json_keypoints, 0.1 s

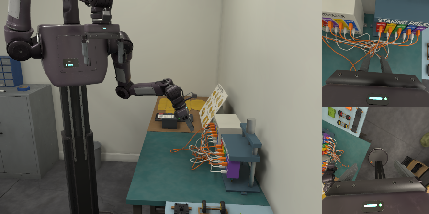R 442 36 592, 0 0 -100, 0 -100 0, 110. L 308 508 207, 25 41 -88, 86 -52 0, 30. Base. Camera 1366 -211 706, -85 44 -29, 45 89 0
{"right": {"points": [442.1, 35.8, 711.5, 441.8, 100.5, 591.4, 441.8, -29.5, 591.7]}, "left": {"points": [278.4, 459.7, 312.5, 329.2, 495.6, 206.9, 286.6, 521.3, 206.8]}, "base": [0.0, 0.0, 0.000]}

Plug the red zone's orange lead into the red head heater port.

{"right": {"points": [442.4, 36.4, 711.4, 442.1, 101.1, 591.2, 442.1, -28.9, 591.6]}, "left": {"points": [258.1, 438.4, 328.4, 309.5, 476.0, 223.7, 266.9, 501.8, 223.9]}, "base": [0.1, 0.2, 0.000]}
